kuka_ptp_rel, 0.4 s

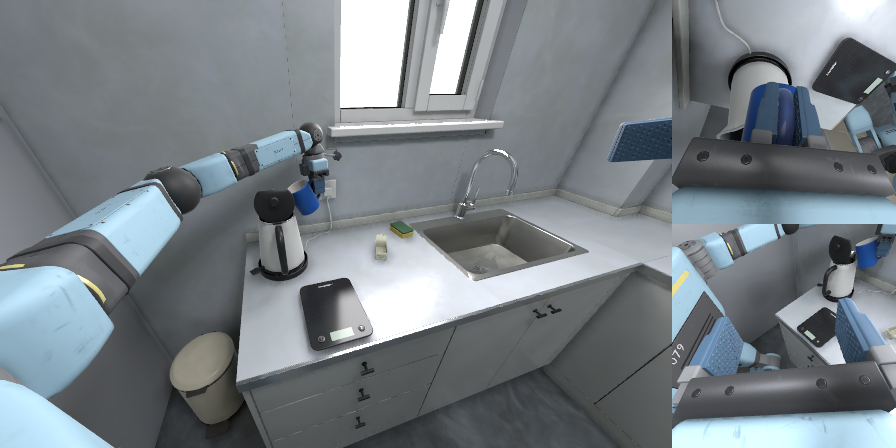R joints 59 28 -21 118 -66 73 -18, 453 -116 516, -15 97 -18, 99 16 3, 94. L joints 89 43 -78 60 -90 99 -14, 753 443 275, -2 -12 -99, -51 -85 11, 14. Torso joints 268. Camera 148 43 562, 76 41 -51, 48 -88 0

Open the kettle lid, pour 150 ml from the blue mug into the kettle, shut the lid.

R: PTP_REL {A1 -0.09, A2 0.02, A3 0.05, A4 -0.12, A5 0.07, A6 0.06, A7 -0.15}
L: PTP_REL {A1 -3.49, A2 8.02, A3 6.64, A4 8.55, A5 5.51, A6 -10.33, A7 -0.61}
L: GRIP(0.3)
